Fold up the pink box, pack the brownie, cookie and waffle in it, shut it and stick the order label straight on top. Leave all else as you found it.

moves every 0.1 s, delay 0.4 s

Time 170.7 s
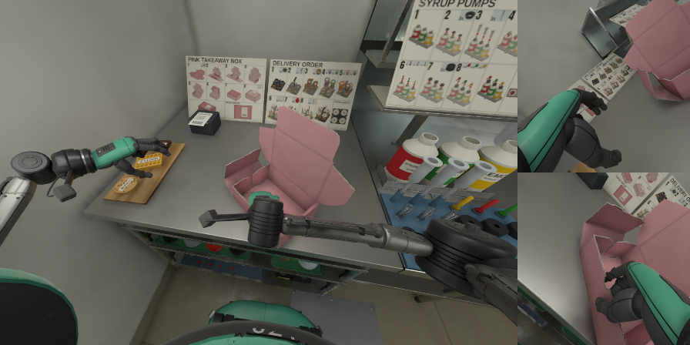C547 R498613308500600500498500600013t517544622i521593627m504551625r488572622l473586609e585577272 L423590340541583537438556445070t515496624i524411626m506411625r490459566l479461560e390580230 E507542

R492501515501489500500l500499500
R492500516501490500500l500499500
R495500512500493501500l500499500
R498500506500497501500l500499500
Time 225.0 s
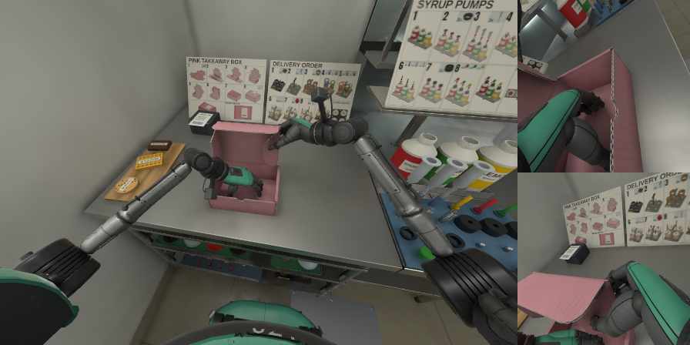C547 R510581357419558502508507599035t513515625i521565626m504564625r488563622l472566609e588585264 L487624334501600501404502472090t515506625i521401625m504401625r488400622l472400605e409587268 E507542

Rt503526495i499488496m500496498
Rt503528493i499486495m500494498r500496499
Rt502519495i499487495r500495498
Rt501514496i500484494m501491497r500498499l500496500
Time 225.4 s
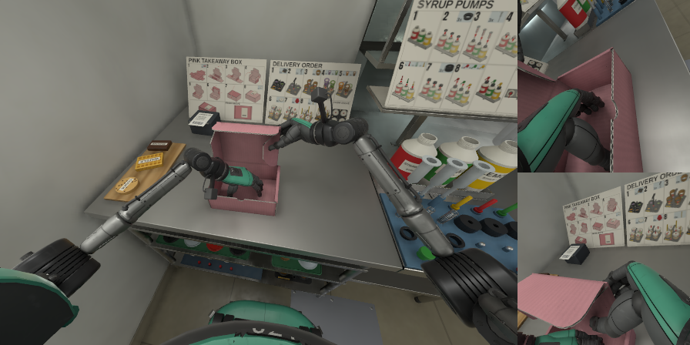C547 R510581357419558502508507599033t513515625i521563626m504562625r488560622l472560609e588585264 L487624334501600501404502472090t515506624i521401625m504401625r488400622l472400605e409587268 E507542

Rt500509498i500485495m501494499r500499500l500495500
Rt500511497i499485495m500494499l500494500
Rt500511497i498488496m500496500l501495500
Rt499509498i498490497m500496500l501496500
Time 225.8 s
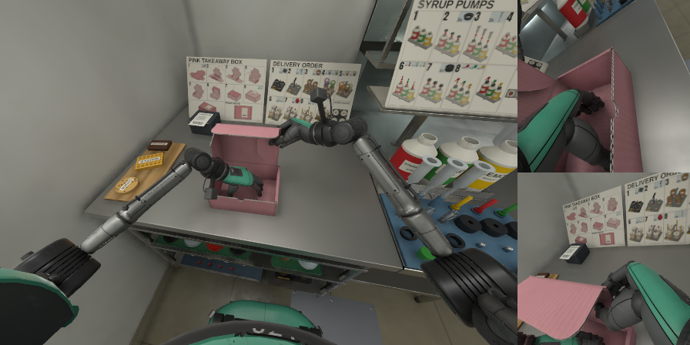C547 R510581357419558502508507599004t516536621i520554623m504556623r488556620l472559609e588585264 L487624334501600501404502472090t515506625i521401625m504400625r488400622l472400605e410587268 E507542

Rt499507498i499492497l500498500 Lt499495500
R502503502t500503499i500497499m500499499l499501500
R502503501t500500499i501501499m500501499r500501500l499503500
R503503500t500500499i501502499m500502499r500502500l500504500
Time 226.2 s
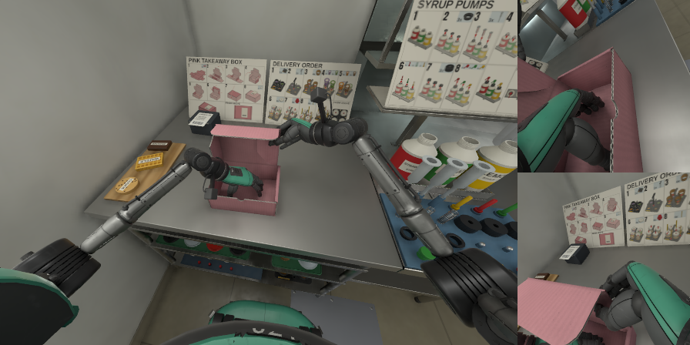C547 R510581357419558502508507599003t515534623i521551624m504552624r488556621l472552609e588585264 L487624334501600501404502472090t515506625i521401625m504400625r488400622l472400605e409587268 E507542

R503502500t500499499i500502499m500503499r500503500l500504500 Lt499494501m500496500
R504501500t500499500i500502500r500503500l500504500
R504500500t501496500i500506500m500507500r500507500l500506500
R506498499t501489501i500517500m500516500r500513501l500517500 Lt499494502
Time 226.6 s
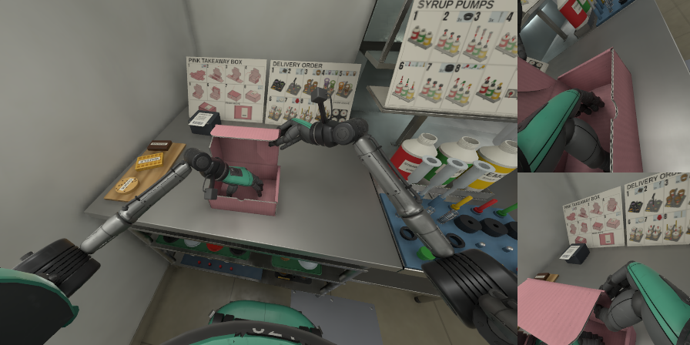C547 R510581357419558502508507599006t515532623i521553624m504554624r488556621l472553609e588585263 L487624334502600501404502472090t515506624i521401625m504400625r488400622l472400605e409587268 E507542

R508496499t501482501i500524500m500523500r500512501l500522500 Lt499493502m499496501
R511495499t501475500i499525500m500521501r500514501l500519501 Lt499492502m499496502
R513494500t501472498i499518500m500517501r500518500l501517500
R516492500t500481499i500514500m500515501r500517501l501514498
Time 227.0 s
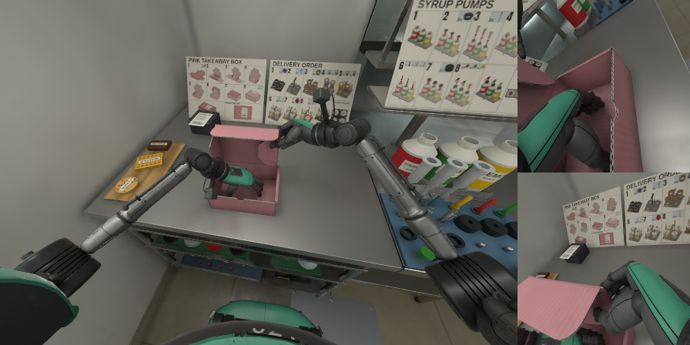C547 R511581355419558502508507599019t514527623i522560625m504561624r488562621l472559609e589585262 L487624334501600501404501472090t515506624i521401625m504400624r488400622l472400605e409587268 E507542

R519490500t500490500i500513500m500515500r500520500l501514496e512492499
R522488499t499498501r500514499l501509496 Lt499492501
R524486499t500502501m500505500l500507497
R526485496t500503501l499506497
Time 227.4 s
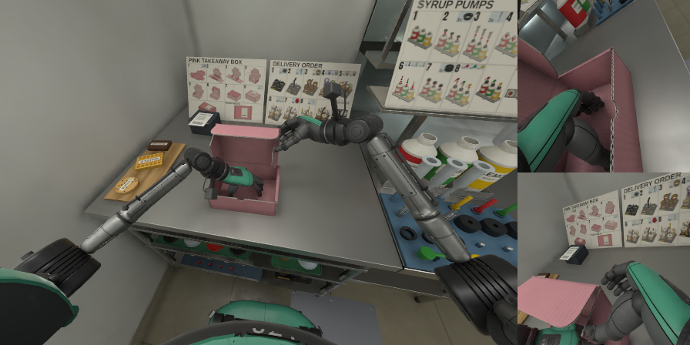C547 R516577354419558503508507599076t516497623i521588625m504587625r488583622l472586610e592584261 L487624334501600501404501472090t515506625i521401625m504400625r488400622l472400605e410587269 E507542

R526484493r500501500l499505498
R517491496
R507499501
Lm500496501
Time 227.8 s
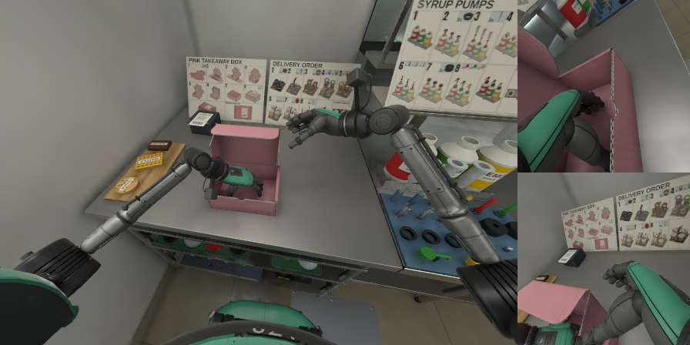C547 R525570352419558503508507599092t515493624i521599625m504599625r487599621l473595607e598581259 L487624334501600501404502472090t515506624i521401625m504400625r488400622l472400605e409587268 E507542

hold
R503503503500500499500t500502500i500495501m500497500r500497500l500498501 L501511501t500493501i500503500m500501501r500502500l501502501
R510508495500500496500t500504500m500495500r500495500l500496502 L501493501t500494500i500506500m500504500r500504500l501504502
R517514487500501492500t500504500i500496500 L501471500m500505500r500504500
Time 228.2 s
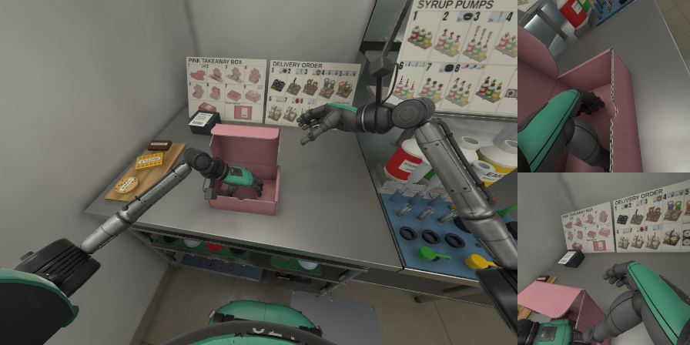C547 R530566349419558503508507599090t515494625i521599625m504599625r487600621l472599605e602579257 L487624334501600501404502472090t515506624i521401625m504400625r488400622l472400605e409587268 E507542

R520516482500501490500i500499500m500499500 L500454498500499501500r500504500l500503501
R520516480500501490500t500512501i500494500m500497500 L495454493500497501500t500494500i500504500
R520517479500500490500t500501500i500499500m500499500 L486463485499493500500t500501500i500500501m500502500
R519517481500500491500i500501500 L478471479499490500500t500502500i500499500
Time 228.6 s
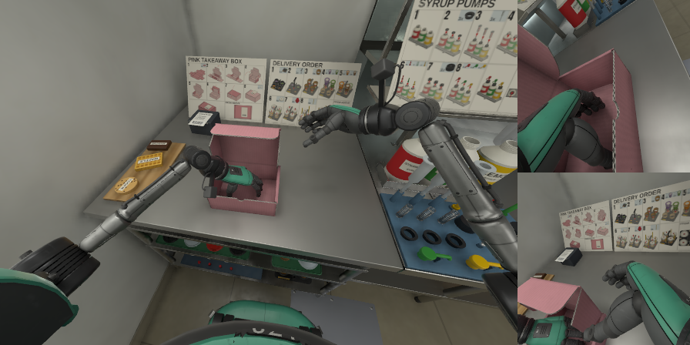C547 R533568346421562503509506599083t515497625i521595626m504596625r487596621l472597606e603578255 L486620333500600500404500472081t515500625i521406625m504402626r488403622l473403606e409586268 E507542

R519517482500500491500m500501500 L470479476499487501500t500503500
R519516483500500490500i500502500 L465485475498485501500
R519514484500500490500 L463489480498484501500
R518513485500499491500 L463491489499483501500e469476463
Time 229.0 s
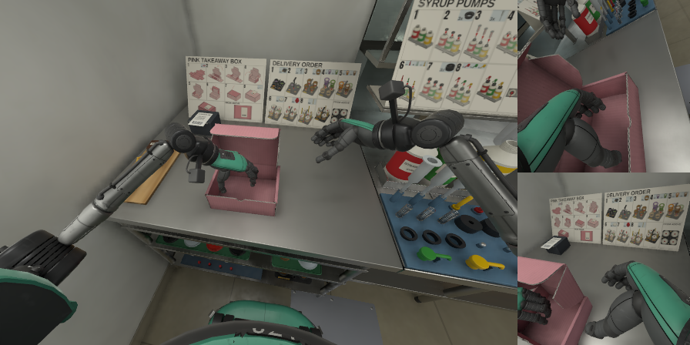C547 R541575338431573504511504599075t515503625i521591626m504593625r487595621l472595607e611576245 L482602328500600500406500465076t515498625i521408626m504406625r488406622l472405607e404581270 E507542

R517513487501497491500 L462494500499482501500e476479466
R517513488501497491500 L461496508499482501500e484485470
R517511490500497491500 L461497514500482501500
R516510491500496491500 L462499518500482501500
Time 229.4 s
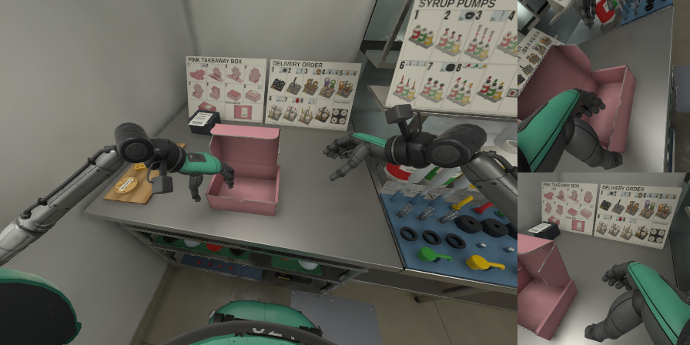C547 R549581330443582505512502599080t515500625i521594626m504594625r487595621l472595607e617572236 L466595319499600499416499445078t515500625i521407625m504406625r488406622l472405607e390573257 E507542

R515509492500495491500 L466500524500483501500
R515508494501494491500 L469501529500483501500
R515507496501493491500 L474502535500484501500
R514506497500493491500 L478503540500486501500
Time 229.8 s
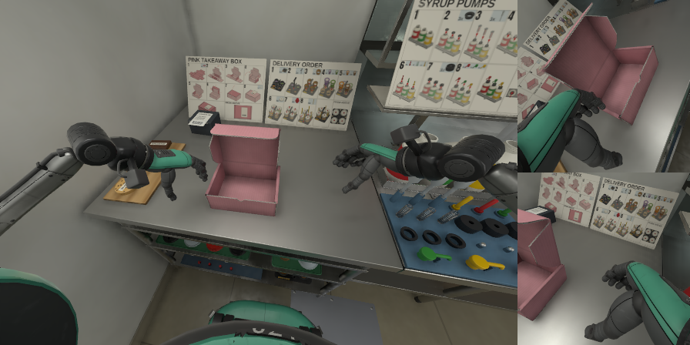C547 R556586325454589504507499600080t515500625i521594626m504594625r487595621l472595607e621566229 L449593322500600499434499425078t515500625i521407625m504406625r488406622l472405607e383567245 E507542

R514506498500493492500 L483504546500487501500
R514506498501493492500 L486505550500487501500
R514506497501493492500 L488505552501487501500
R513505497500492492500 L489506553501488500500
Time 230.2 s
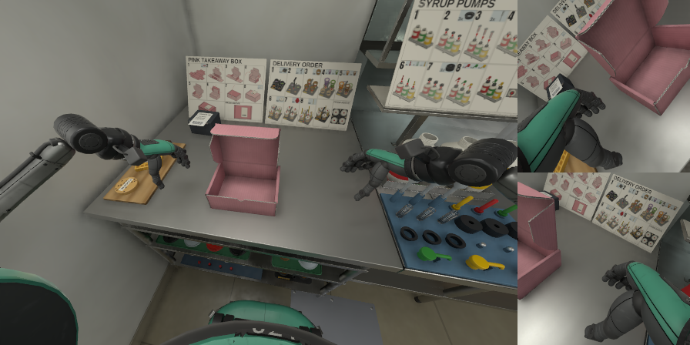C547 R563589322466594502498497600080t515500625i521594626m504594625r487595621l472595607e624561225 L436593334499600499454498411078t515500625i521407625m504406625r488406622l472405607e382566245 E507542

R513505497500492491500 L489507553501488500500
R513505497501492491500 L489507553501488501500
R514505497501493492500 L489507553501488501500
R514506497501493492500 L489506553501488501500
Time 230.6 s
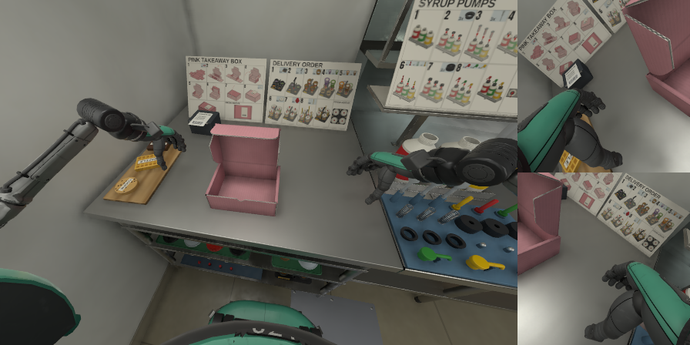C547 R568591320478598500487497599080t515500625i521594626m504594625r487595621l472595607e626556224 L429595355499600498472498404078t515500625i521407625m504406625r488406622l472405607e387567259 E507542

R513506498501492492500 L489506553501488501500
R513505498500493492500 L490506549502489501500
R509504498500496495500 L495505531502493501500
L500502512
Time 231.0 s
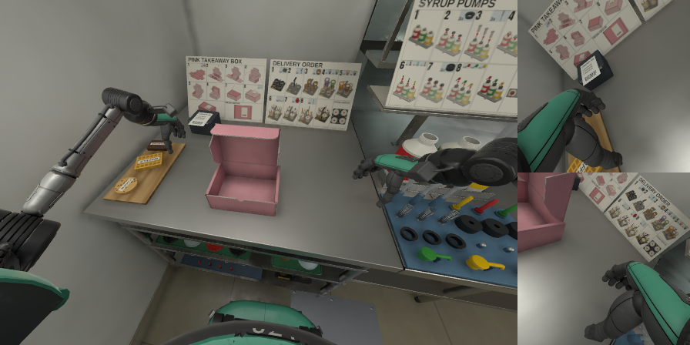C547 R574592319491600499475498597080t515500625i521594626m504594625r487595621l472595607e628552222 L423597377499600497490497401078t515500625i521407625m504406625r488406622l472405607e398570275 E507542

L501501502
hold
R501501501
hold
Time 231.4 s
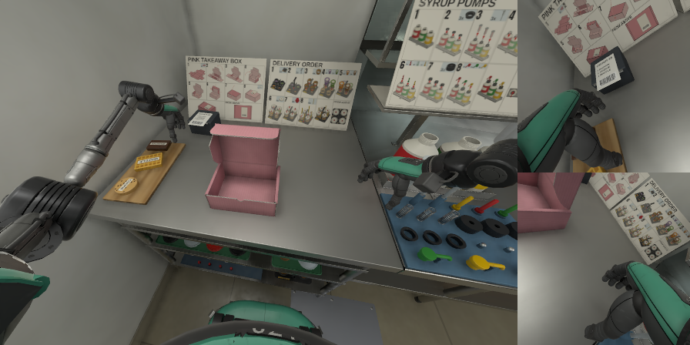C547 R578594317501600500467500594080t515500625i521594626m504594625r487595621l472595607e628548221 L419599393499600498503498400078t515500625i521407625m504406625r488406622l472405607e410566288 E507542

L502501502
L502501502
hold
hold
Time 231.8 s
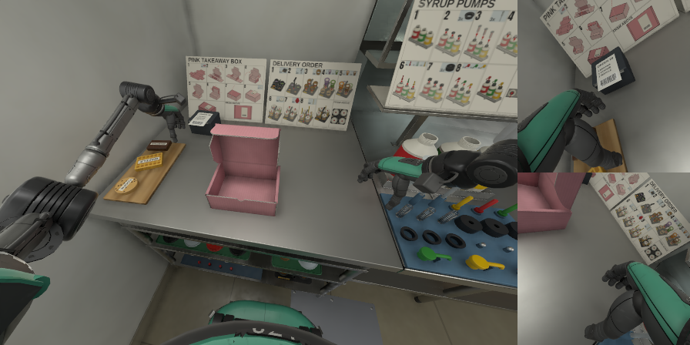C547 R578594318500600500467500594080t515500625i521594626m504594625r487595621l472595607e628548221 L419599394499600499503499400078t515500625i521407625m504406625r488406622l472405607e410566289 E507542

hold
Le505506499
Le511512500
Le514513501
Le515512501
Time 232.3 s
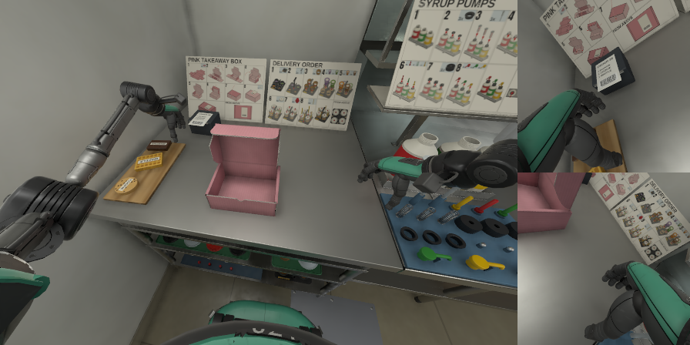C547 R578594318500600500467500594080t515500625i521594626m504594625r487595621l472595607e628548221 L420599394498600499502499400078t515500625i521407625m504406625r488406622l472405607e411566289 E507542

Le515510501
hold
hold
hold
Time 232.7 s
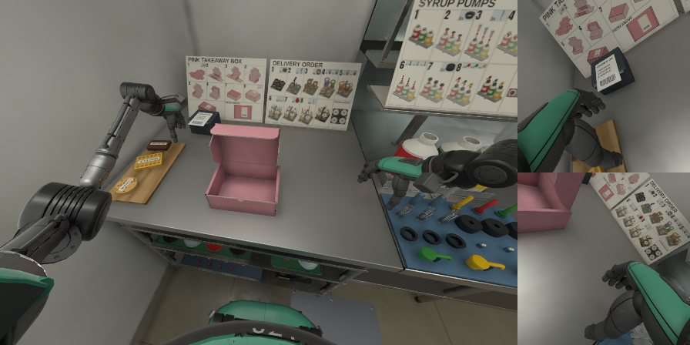C547 R578594318500600500467500594080t515500625i521594626m504594625r487595621l472595607e628548221 L420599394499600499502499400078t515500625i521407625m504406625r488406622l472405607e415570289 E507542

B500501500
B500507499
B501518497
B501530495
B501541494
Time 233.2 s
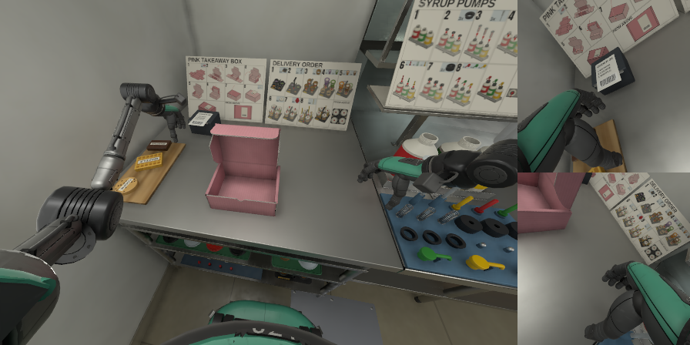C547 R578594318500600500467500594080t515500625i521594626m504594625r487595621l472595607e628548221 L420599394499600499502499400078t515500625i521407625m504406625r488406622l472405607e420572290 E507542

B501548494
B501550493
B501548492
B501544493
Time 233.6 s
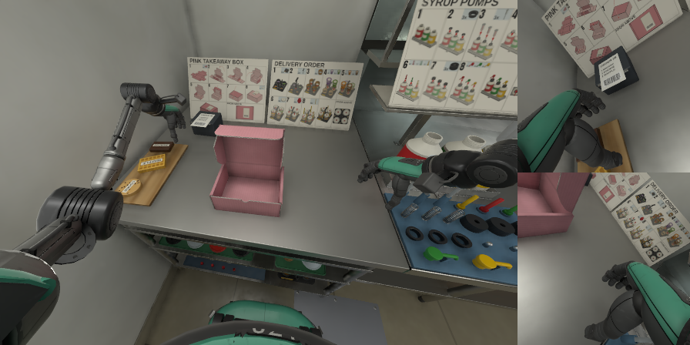C547 R578594318500600500467500594080t515500625i521594626m504594625r487595621l472595607e627548222 L419598394498600499502499400078t515500625i521407625m504406625r488406622l472405607e418572290 E507542

B500535495
B500522497
B500509499
hold
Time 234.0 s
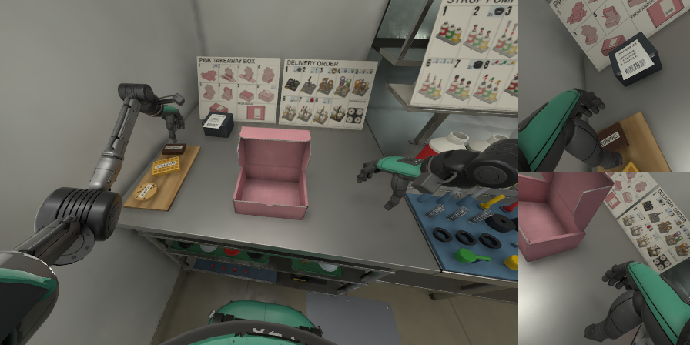C547 R577594317500600500467500594080t515500625i521594626m504594625r487595621l472595607e626548220 L418599393498600498503499400078t515500625i521407625m504406625r488406622l472405607e417572288 E507542

hold
hold
hold
hold
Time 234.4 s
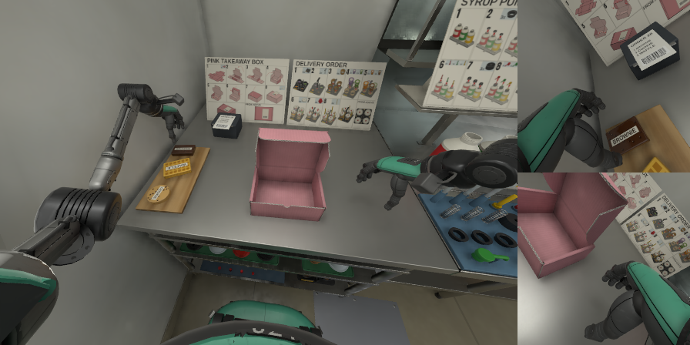C547 R577594317501600500467501594080t515500625i521594626m504594625r487595621l472595607e628548221 L418599393499600499503499400078t515500625i521407625m504406625r488406622l472405607e419572288 E507542

hold
hold
L499517499501500499500
L496535498
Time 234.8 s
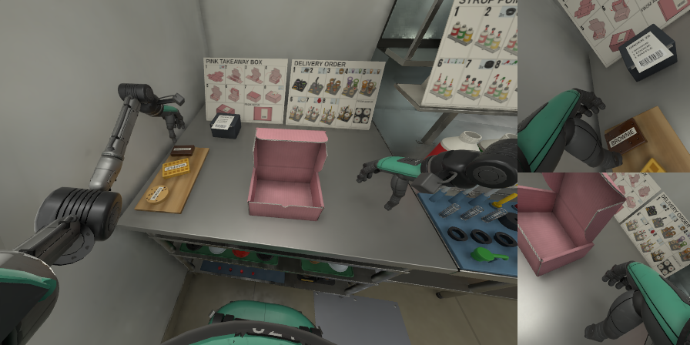C547 R577594317500600500467500594080t515500625i521594626m504594625r487595621l472595607e627548221 L418599393498600499503499400078t515500625i521407625m504406625r488406622l472405607e417572289 E507542

L496538498
L498529499501500499500
L500521500
L501516500
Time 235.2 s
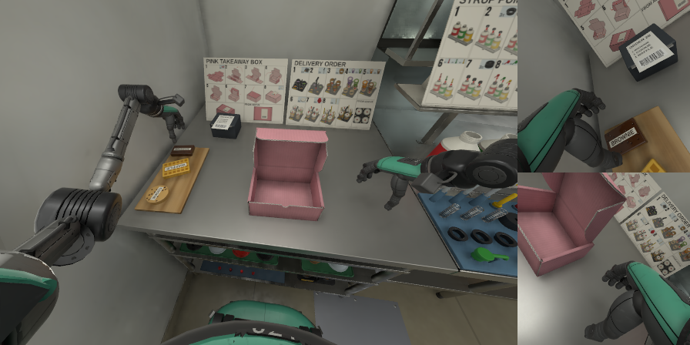C547 R576594317500600500467500594080t515500625i521594626m504594625r487595621l472595607e626548221 L418601393499600499502499400078t515500625i521407625m504406625r488406622l472405607e417573288 E507542

L501514499
L500513499
L500508500
hold
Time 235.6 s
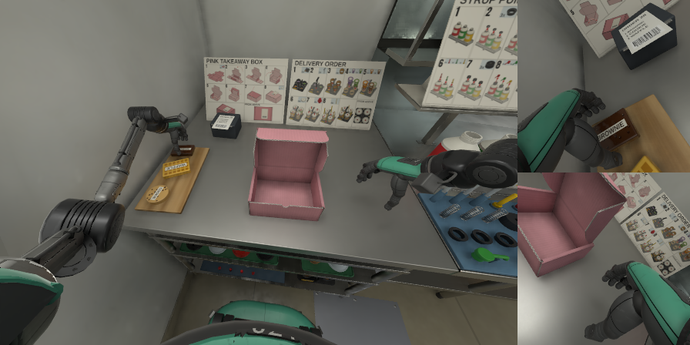C547 R577594317500600500467500594080t515500625i521594626m504594625r487595621l472595607e627548221 L417615393500600500502500400078t515500625i521407625m504406625r488406622l472405607e418577285 E507542

hold
hold
hold
hold
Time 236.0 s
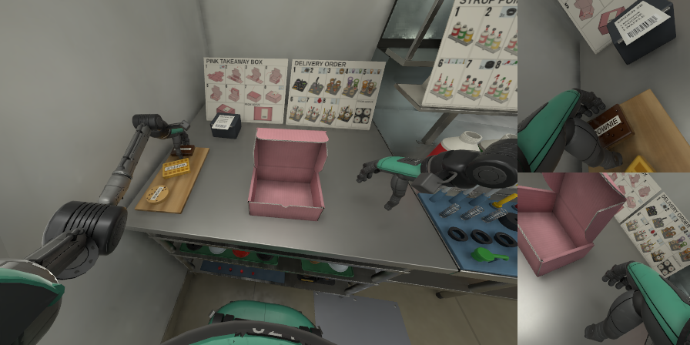C547 R577594317500600500467500594080t515500625i521594626m504594625r487595621l472595607e627548221 L417620393500600500502500400078t515500625i521407625m504406625r488406622l472405607e418578285 E507542

L498499499
L497498498
hold
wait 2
L500501501t500497500i500505500m500504500r500503500l500511502
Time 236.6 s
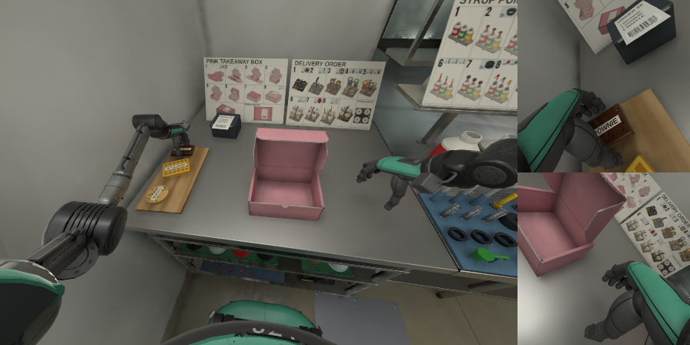C547 R577594317500600500467500594080t515500625i521594626m504594625r487595621l472595607e626548221 L417620392500600500502500400078t515500625i521407625m504406625r488406622l472405607e418578285 E507542

L501502502500499500500t500496500i500506500m500505500r500504500l500512502
Lt500496500i500506500m500505500r500504500l500510502
Lt500496500i500506500m500505500r500505500l500507501
Lt500496500i500506500m500505500r500505500l500506500
Lt500496500i500505500m500505500r500505500
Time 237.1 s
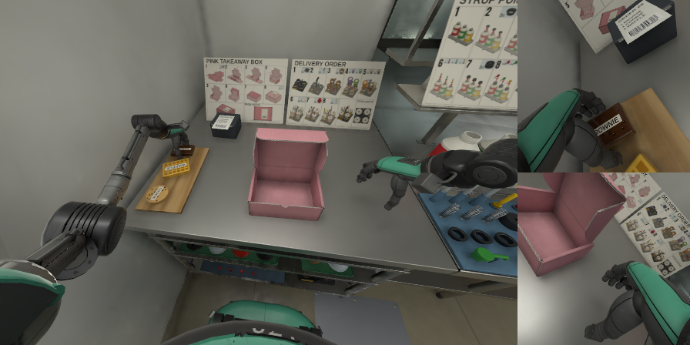C547 R577594317500600500467500594080t515500625i521594626m504594625r487595621l472595607e626548221 L416620392500600500503500400074t515498625i521410625m504408625r488408622l472412608e418578284 E507542

Lt500496500i500505500m500505500r500505500l500504500
Lt500496500i500505500m500505500r500505500l500505500
Lt500496500i500505500m500505500r500505500l500505500
Lt500501500i500499500m500505500r499505500l500505500
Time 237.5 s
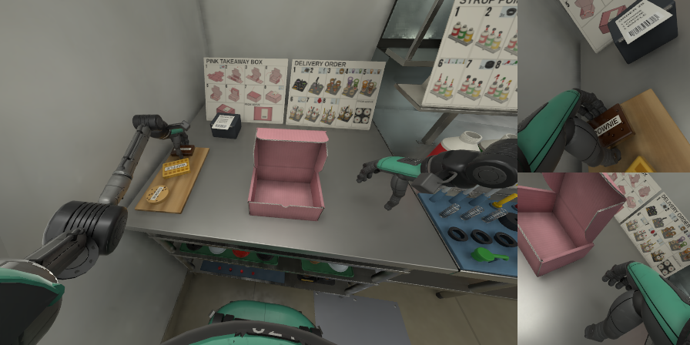C547 R577594317500600500467500594080t515500625i521594626m504594625r487595621l472595607e626548221 L417620393500600500503500400062t515493625i521417625m504415625r488414622l472422609e418578285 E507542

Lt500498500i500501500m500501500r499506500l500496500
Lt500491500i500503500r500505500
Lt500484499i500507499m500501499r500501500
Lt500483498i500507499m500503499r501501499
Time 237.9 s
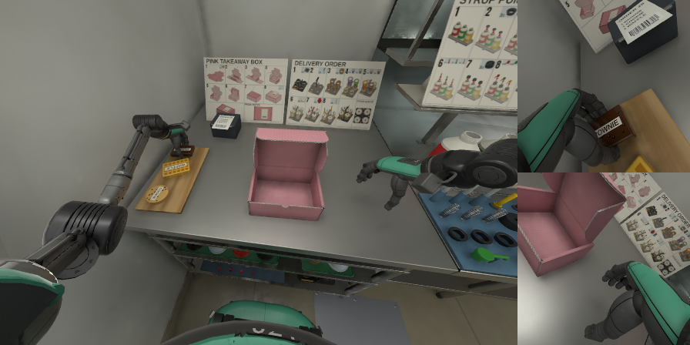C547 R577594317500600500467500594080t515500625i521594626m504594625r487595621l472595607e626548221 L417620393500600500503500400055t515491625i521421625m504420625r488420622l472428609e418578285 E507542

L500498500t500483498i500508499m500505499r501502499l500501500
L499488500t500485498i500509499
L499476500r500502500
L500464500500500501500
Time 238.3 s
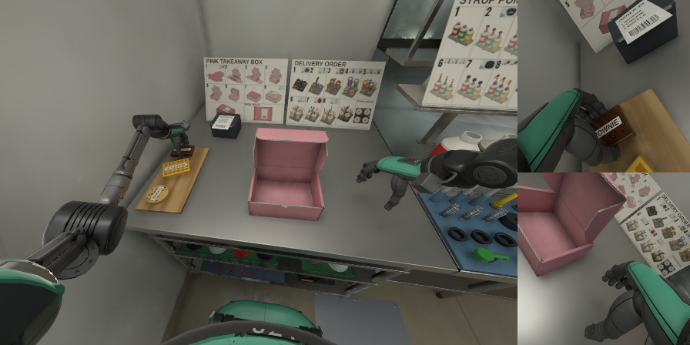C547 R577594317500600500467500594080t515500625i521594626m504594625r487595621l472595607e626548221 L417620393500600500503500400054t515490625i521421625m504421625r487421622l472423609e418578285 E507542

L501459499
L506461493499501500500
L513468485
L523481474500502500500
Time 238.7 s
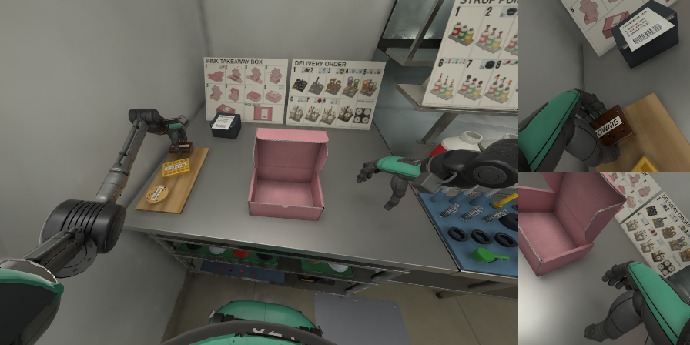C547 R577594317500600500467500594080t515500625i521594626m504594625r487595621l472595607e627548221 L417614393500600500503500400053t515490624i521421625m504421625r488421622l472424609e418577285 E507542

L531492465500502500500
L535499460499502500500
L535500460499502500500
L535501460499502499500
